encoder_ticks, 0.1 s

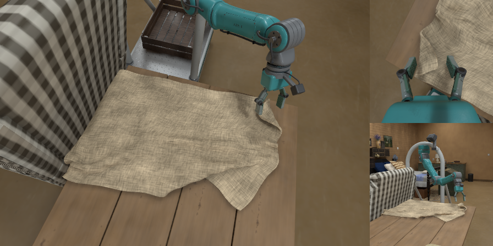R joints -49 49 62 -6 -87 -167, 872 617 889, 34 23 -91, 57 -82 1, 70. Camera 1294 416 1463, -44 -9 -89, -27 96 4
1492,2603,2759,1979,1055,147,70

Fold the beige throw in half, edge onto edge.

1492,2598,2766,1975,1055,158,70
